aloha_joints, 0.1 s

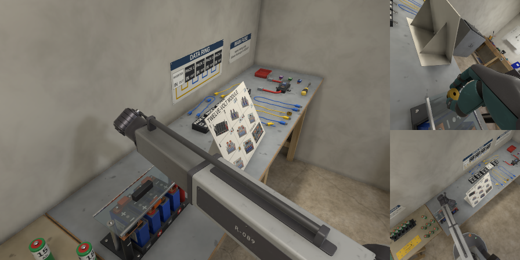R joints 13 91 201 -32 -111 120, 637 -243 155, 0 -1 -100, -76 -65 1, 21, tips 15 29 122, 23 64 123, 7 66 123, -8 28 64, -17 31 56. Torso joints 698. Base. Camera 177 283 762, 46 -70 -55, -83 -55 0
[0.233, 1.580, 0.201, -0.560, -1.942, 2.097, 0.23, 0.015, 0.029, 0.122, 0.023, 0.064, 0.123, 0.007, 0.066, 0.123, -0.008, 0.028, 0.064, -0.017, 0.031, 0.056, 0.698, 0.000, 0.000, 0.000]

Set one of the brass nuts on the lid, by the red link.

[0.232, 1.581, 0.196, -0.565, -1.920, 2.058, 0.24, 0.015, 0.028, 0.122, 0.023, 0.065, 0.123, 0.007, 0.067, 0.123, -0.008, 0.028, 0.065, -0.017, 0.031, 0.056, 0.698, 0.000, 0.000, 0.000]
